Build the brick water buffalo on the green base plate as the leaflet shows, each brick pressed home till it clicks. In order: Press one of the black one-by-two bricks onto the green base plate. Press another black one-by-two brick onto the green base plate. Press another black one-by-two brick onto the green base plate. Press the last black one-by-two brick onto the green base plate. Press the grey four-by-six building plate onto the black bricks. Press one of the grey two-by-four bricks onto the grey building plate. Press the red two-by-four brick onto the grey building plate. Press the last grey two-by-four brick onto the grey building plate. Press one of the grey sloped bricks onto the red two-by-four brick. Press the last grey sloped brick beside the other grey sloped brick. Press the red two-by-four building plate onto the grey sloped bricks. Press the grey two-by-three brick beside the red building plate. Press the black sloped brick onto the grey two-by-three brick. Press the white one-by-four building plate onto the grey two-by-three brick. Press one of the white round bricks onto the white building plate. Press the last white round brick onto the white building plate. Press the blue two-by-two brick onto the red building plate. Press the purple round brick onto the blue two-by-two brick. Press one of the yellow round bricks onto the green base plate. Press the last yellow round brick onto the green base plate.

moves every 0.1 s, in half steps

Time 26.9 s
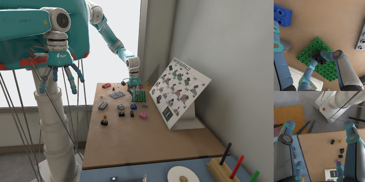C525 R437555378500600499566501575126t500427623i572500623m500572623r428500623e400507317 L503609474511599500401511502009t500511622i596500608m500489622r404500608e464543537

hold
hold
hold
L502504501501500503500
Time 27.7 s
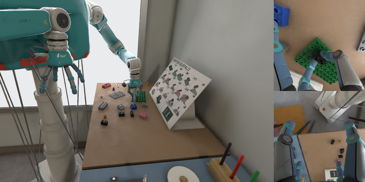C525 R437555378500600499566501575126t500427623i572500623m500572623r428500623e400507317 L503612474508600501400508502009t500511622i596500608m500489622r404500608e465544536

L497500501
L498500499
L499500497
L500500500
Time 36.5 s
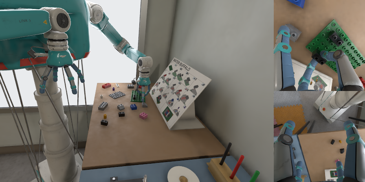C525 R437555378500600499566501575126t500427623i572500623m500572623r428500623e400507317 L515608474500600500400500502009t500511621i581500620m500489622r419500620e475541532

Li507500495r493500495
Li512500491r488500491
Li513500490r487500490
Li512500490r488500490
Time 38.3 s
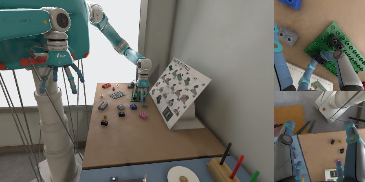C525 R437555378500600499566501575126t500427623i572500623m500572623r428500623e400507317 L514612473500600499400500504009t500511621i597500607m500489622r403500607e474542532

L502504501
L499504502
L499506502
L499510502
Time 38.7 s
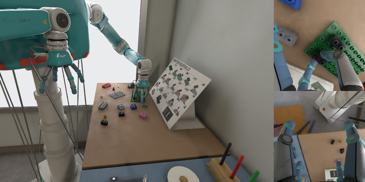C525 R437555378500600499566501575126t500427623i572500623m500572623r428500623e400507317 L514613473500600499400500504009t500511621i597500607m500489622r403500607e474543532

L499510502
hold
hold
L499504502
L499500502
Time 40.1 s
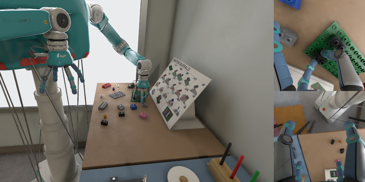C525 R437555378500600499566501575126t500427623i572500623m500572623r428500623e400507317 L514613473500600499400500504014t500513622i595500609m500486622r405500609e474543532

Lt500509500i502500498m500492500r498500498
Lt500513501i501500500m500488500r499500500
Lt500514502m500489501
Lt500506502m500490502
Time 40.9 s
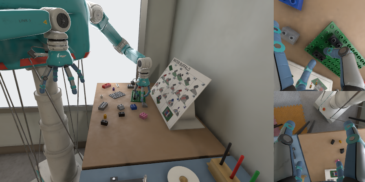C525 R437555378500600499566501575126t500427623i572500623m500572623r428500623e400507317 L514608474500600499400500504020t500518620i595500610m500485619r405500609e474542532

L499420502t500503502i501500499m500495502r500500499
L500406500t500510505r498500498
L501398503m500482508
L503396504
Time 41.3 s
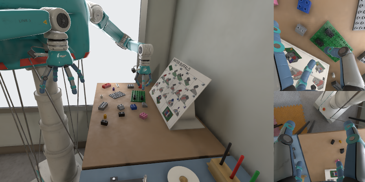C525 R437555378500600499566501575126t500427623i572500623m500572623r428500623e400507317 L515588474500600499400500504033t500524623i596500609m500477623r404500608e478534537

L503396504
L504394505
L505394507e532428516
L507396508e536404518
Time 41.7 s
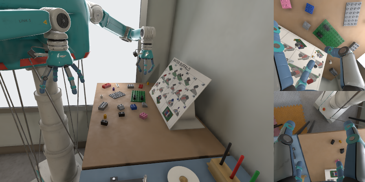C525 R437555378500600499566501575126t500427623i572500623m500572623r428500623e400507317 L516565475500600499400500504036t500524623i596500608m500476623r404500608e483522540

L510396510e529404514
L517398514e519408511
L527404522e510422508
L542430532e501454507
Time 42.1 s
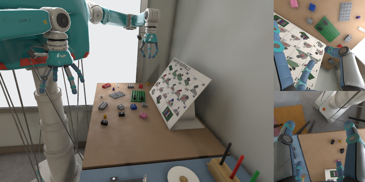C525 R437555378500600499566501575126t500427623i572500623m500572623r428500623e400507317 L521544478500600499400500503036t500524623i596500608m500476623r404500608e488502543

L560474545
L569512557
L569536561
L564544566
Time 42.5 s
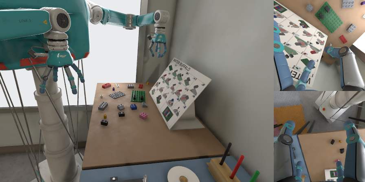C525 R437555378500600499566501575126t500427623i572500623m500572623r428500623e400507317 L536548491499600499400499503036t500524623i596500608m500476623r404500608e487502544

L560540573
L555532581
L550522587
L546512590
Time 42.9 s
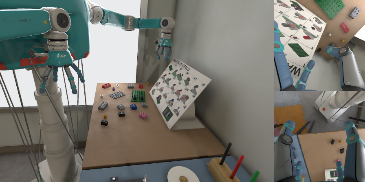C525 R437555378500600499566501575126t500427623i572500623m500572623r428500623e400507317 L548554509499600499400499503036t500524623i596500608m500476623r404500608e485504544

L542506592
L540506596
L538508597
L532522591
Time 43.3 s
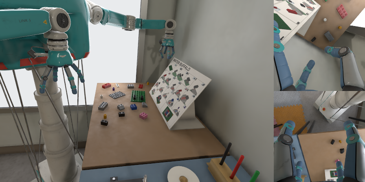C525 R437555378500600499566501575126t500427623i572500623m500572623r428500623e400507317 L556556527499600498400499503036t500524623i596500608m500476623r404500608e485504544

L523544582
L509566562501500498500
L492586535500500496500
L482596508497502494500
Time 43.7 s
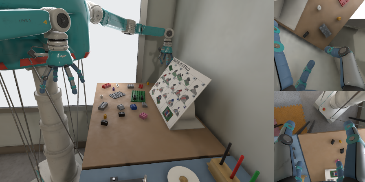C525 R437555378500600499566501575126t500427623i572500623m500572623r428500623e400507317 L558570540500600498400501504036t500524623i596500608m500476623r404500608e485510543

L482598492494502490500
L491594483492502489500
L503588479492502489500
L514578476494502490500
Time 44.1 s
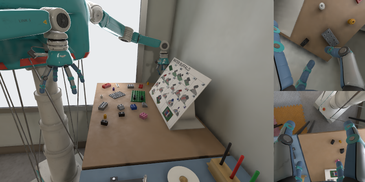C525 R437555378500600499566501575126t500427623i572500623m500572623r428500623e400507317 L557594536508599492401509505036t500524623i596500608m500476623r404500608e481523541

L519564474493502492500
L520548477
L517536482497500496500
L513522489
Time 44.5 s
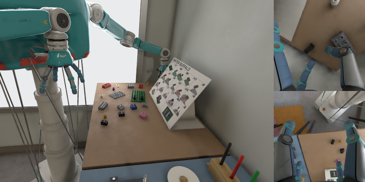C525 R437555378500600499566501575126t500427623i572500623m500572623r428500623e400507317 L560603532512599489401512506036t500524623i596500608m500476623r404500608e485530534

L505510496
hold
L500496500
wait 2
Lt500504500m500496500
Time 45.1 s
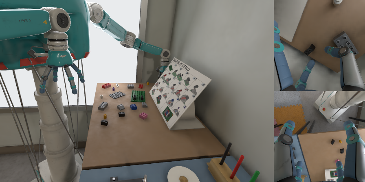C525 R437555378500600499566501575126t500427623i572500623m500572623r428500623e400507317 L561605531512599489401513506036t500525623i596500608m500476623r404500608e486531532

Lt500506500m500494500
Lm500494500
hold
hold
hold
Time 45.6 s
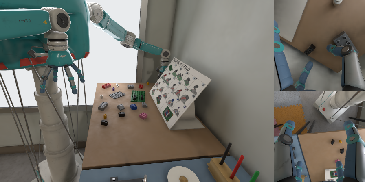C525 R437555378500600499566501575126t500427623i572500623m500572623r428500623e400507317 L561605531512599489401513506048t500530623i596500608m500469623r404500608e486531532

L500498500
L509504491
L519512483
L523514479500502500500
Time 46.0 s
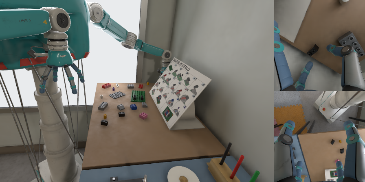C525 R437555378500600499566501575126t500427623i572500623m500572623r428500623e400507317 L563606529512599489401513506048t500530623i596500608m500469623r404500608e488531529

L522516478
L513522484
L507528492
L504524497
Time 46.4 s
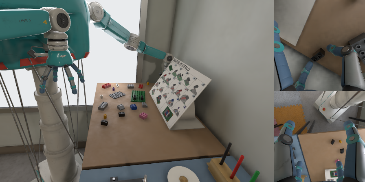C525 R437555378500600499566501575126t500427623i572500623m500572623r428500623e400507317 L567612526512599489401513506048t500530623i596500608m500469623r404500608e493533522

L501516498
L500506500
hold
hold
Lt500495500m500504500
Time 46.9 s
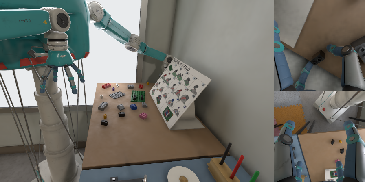C525 R437555378500600499566501575126t500427623i572500623m500572623r428500623e400507317 L567614526512599489401513507048t500530623i596500608m500469623r404500608e495534519

Lm500505500
Lt500494500
Lt500494500m500505500
Lt500495500m500505500
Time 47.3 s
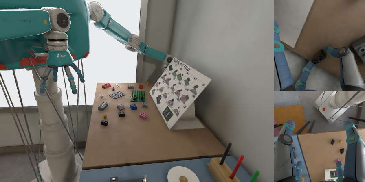C525 R437555378500600499566501575126t500427623i572500623m500572623r428500623e400507317 L567614526512599489401513506035t500523623i596500608m500475623r404500608e495534519

Lt500495500m500505500
Lt500495500m500505500
Lt500498500m500501500
Lt500488494i498500502m500518492r502500502
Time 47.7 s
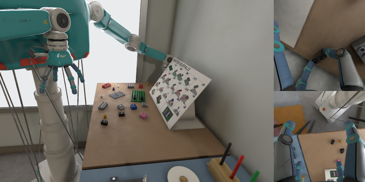C525 R437555378500600499566501575126t500427623i572500623m500572623r428500623e400507317 L567614526512599489401513506030t500520624i596500608m500477624r404500608e495534519

Lt500477485i496500504m500533478r505500504
L499494502t500470477i495500504m500541466r505500504
L496474503t500471478i495500504m500540467r505500504
L493450508i495500504m500541468r505500504
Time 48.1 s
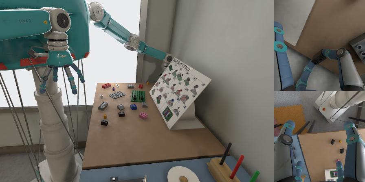C525 R437555378500600499566501575126t500427623i572500623m500572623r428500623e400507317 L567610526512599489401513507025t500517622i591500613m500479622r409500613e494533521

L489424512502494501500t500472480i495500504r505500504
L488408514503490504500i494500504r506500504
L487398516503486506500i494500504r506500504
L487394520505484507500i495500503m500541467r506500504
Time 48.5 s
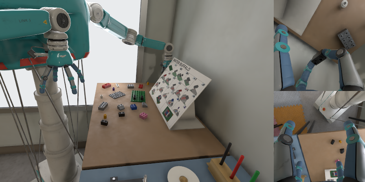C525 R437555378500600499566501575126t500427623i572500623m500572623r428500623e400507317 L565593529510599492401510500025t500517622i585500617m500479622r415500617e488526533

L487394527505482507500i495500503r506500503
L488394534504480509500
L489396540504482509500
L491398541504482509500i497500501r504500502
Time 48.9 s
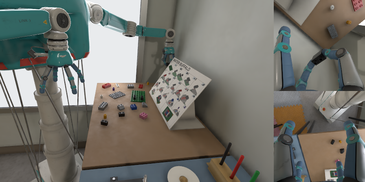C525 R437555378500600499566501575126t500427623i572500623m500572623r428500623e400507317 L562570536505600497401505486025t500517622i581500620m500479622r421500620e487514540

L490398534504484509500
L492396518503488506500
L492400489503492504500i497500501r502500501
L494406458501496503500
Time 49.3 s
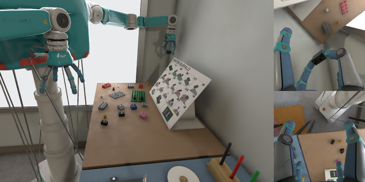C525 R437555378500600499566501575126t500427623i572500623m500572623r428500623e400507317 L561548539501600500403501477025t500517622i578500621m500479622r424500622e488502542

L495418431
L498428417e511454492
L497436411e516444488
L497438411e520440481
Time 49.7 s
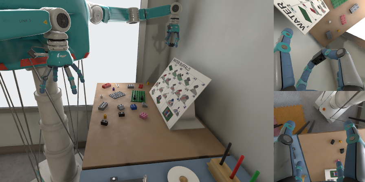C525 R437555378500600499566501575126t500427623i572500623m500572623r428500623e401507317 L560531520500600501403500476025t500517622i576500621m500479622r424500622e491492540

L498436409e521432475
L497438411
L493442414
L491454426
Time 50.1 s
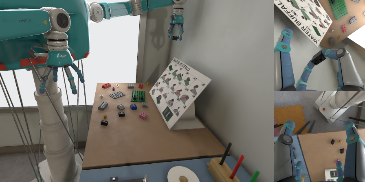C525 R437555378500600499566501575126t500427623i572500623m500572623r428500623e400507317 L559518500500600501403500476025t500517622i576500621m500479622r424500622e496480534

L490490476
L492526527
L491540552
L492542555
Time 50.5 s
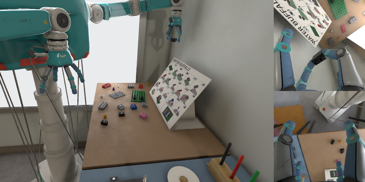C525 R437555378500600499566501575126t500427623i572500623m500572623r428500623e400507317 L557524505500600500403500476025t500517622i576500621m500479622r424500622e494480536

L492544551
L495538538
L495530525
L498516512
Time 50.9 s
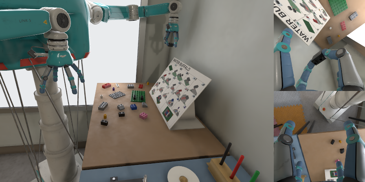C525 R437555378500600499566501575126t500427623i572500623m500572623r428500623e400507317 L556532513500600500403500476025t500517622i576500621m500479622r424500622e490488541

hold
hold
hold
hold
Le503522499
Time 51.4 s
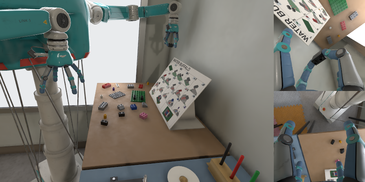C525 R437555378500600499566501575126t500427623i572500623m500572623r428500623e400507317 L556532513500600500403500476025t500517622i576500621m500479622r424500622e490488541

Le505542498
Re500502500 Le508550493
L499498502e508550490
Le507528492
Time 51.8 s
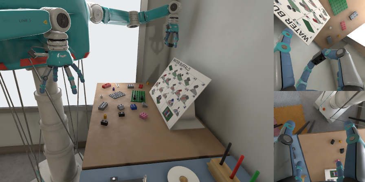C525 R437555378500600499566501575126t500427623i572500623m500572623r428500623e400507317 L556532513500600500403500476025t500517622i576500621m500479622r424500622e492498539

hold
hold
hold
L484504489t500473481m500541466e491498509
L466514474e481496517
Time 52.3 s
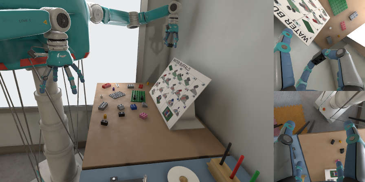C525 R437555378500600499566501575126t500427623i572500623m500572623r428500623e400507317 L555533512500600500403500476025t500517622i576500621m500479622r424500622e491499540

L454530463e473490524
L448548457e473482524
L444560453e476502519
L440568451e483526511
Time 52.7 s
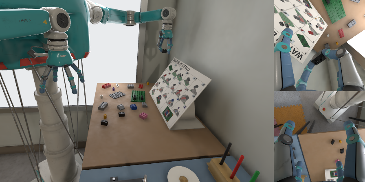C525 R437555378500600499566501575126t500427623i572500623m500572623r428500623e400507317 L544543503500600501403500476025t500517622i576500621m500479622r424500622e486497544

L447576452e488536505
L455580454e492532502
L469584457498496499500e499542493
L480590462498488499500e502564485
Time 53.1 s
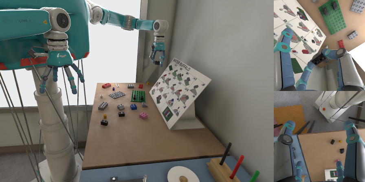C525 R437555378500600499566501575126t500427623i572500623m500572623r428500623e400507317 L535558494500600500403500476025t500517622i576500621m500479622r424500622e484505545

L490592469497470498500
L492590477497452498500
L482582488497444496500
L469570494497444494500
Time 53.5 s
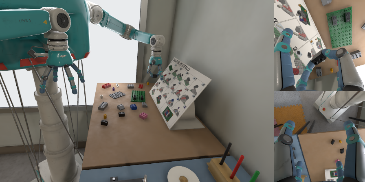C525 R437555378500600499566501575126t500427623i572500623m500572623r428500623e400507317 L532581487502600499416502446025t500517622i576500621m500479622r424500622e483520541

L457558499497442494500
L451552502498442495500
L446546507500442496500
L442542506500442496500
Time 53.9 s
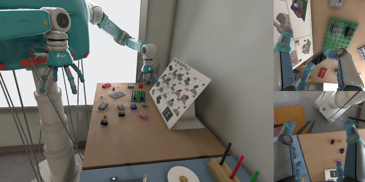C525 R437555378500600499566501575126t500427623i572500623m500572623r428500623e400507317 L522593487507600500446504416025t500517622i576500621m500479622r424500622e472530543

L436542508500442496500
L433544509500446496500
L438542509502454497500
L448538507502464497500
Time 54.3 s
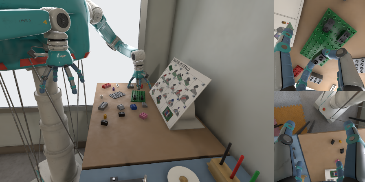C525 R437555378500600499566501575126t500427623i572500623m500572623r428500623e400507317 L508603489510599504483506402025t500517622i576500621m500479622r424500622e458539543

L463534505501476498500
L480530503501488498500
L492518502500494500500
L497504501500498500500
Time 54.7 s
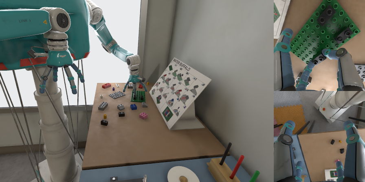C525 R437555378500600499566501575126t500427623i572500623m500572623r428500623e401507317 L503609490510599506496506400025t500517622i576500621m500479622r424500622e452543542

hold
hold
Lt500473482i512500493r488500493
Li518500489r483500490
